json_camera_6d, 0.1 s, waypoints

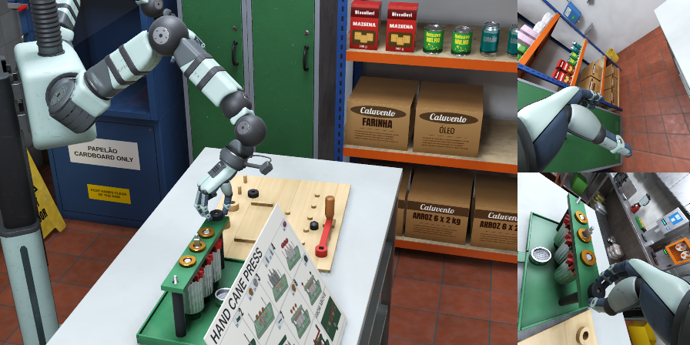R -96 91 1648, 2 89 46, -91 21 -36, 25, tips 11 19 105, 20 57 105, 4 57 106, -8 36 47. L -225 -364 2340, 2 88 47, -93 19 -31, 81, tips 13 10 103, 18 -89 104, 3 -89 105, -11 -90 102. Base. Camera 1013, -3 -88 -47
{"right": {"position": [-0.096, 0.091, 1.648], "rotation": [0.420, 0.408, -0.810, -0.907, 0.214, -0.363], "gripper": 0.025, "thumb": [0.011, 0.019, 0.105], "index": [0.020, 0.057, 0.105], "middle": [0.004, 0.057, 0.106], "ring": [-0.008, 0.036, 0.047]}, "left": {"position": [-0.225, -0.364, 2.340], "rotation": [0.359, 0.428, -0.829, -0.933, 0.188, -0.308], "gripper": 0.081, "thumb": [0.013, 0.010, 0.103], "index": [0.018, -0.089, 0.104], "middle": [0.003, -0.089, 0.105], "ring": [-0.011, -0.090, 0.102]}, "base": [0.000, 0.000, 0.000]}

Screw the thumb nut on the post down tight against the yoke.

{"right": {"position": [-0.097, 0.091, 1.648], "rotation": [0.901, 0.184, -0.392, -0.433, 0.426, -0.795], "gripper": 0.036, "thumb": [0.013, 0.014, 0.105], "index": [0.020, 0.062, 0.105], "middle": [0.004, 0.063, 0.105], "ring": [-0.008, 0.035, 0.051]}, "left": {"position": [-0.225, -0.364, 2.341], "rotation": [0.360, 0.428, -0.829, -0.933, 0.189, -0.307], "gripper": 0.081, "thumb": [0.013, 0.010, 0.103], "index": [0.018, -0.089, 0.104], "middle": [0.003, -0.089, 0.105], "ring": [-0.011, -0.090, 0.102]}, "base": [0.000, 0.000, 0.000]}
